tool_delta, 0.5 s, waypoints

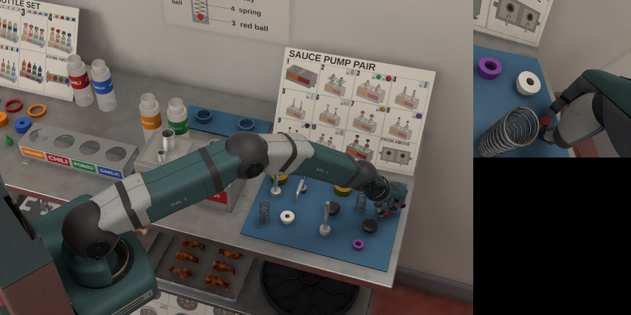R 360 1335 1100, 0 100 0, 92 0 39, 5, tips 16 31 124, 16 60 126, 7 43 74. Base. Camera 1350, -2 71 70, 100 3 0

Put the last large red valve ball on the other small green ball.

R500499502500500500495t500509498i501490497m500500497 B500500500
